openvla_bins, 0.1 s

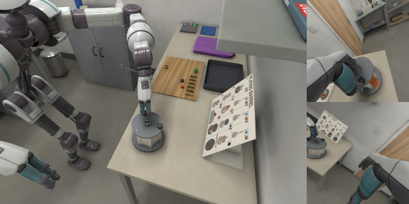R -353 205 506, 2 68 73, 96 19 -19, 119, tips 21 -14 152, 30 130 154, 6 130 155. L -45 32 881, 1 67 74, -20 -72 66, 32, tips 22 -32 153, 34 -84 155, 8 -84 154. Base. Camera 844, -2 -68 -73

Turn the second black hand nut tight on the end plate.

128 128 128 128 128 128 255 128 128 128 128 128 128 128 128 128 127 128 128 127 110 109 67 128 128 128 128 128 128 129 128 128 128 128 128
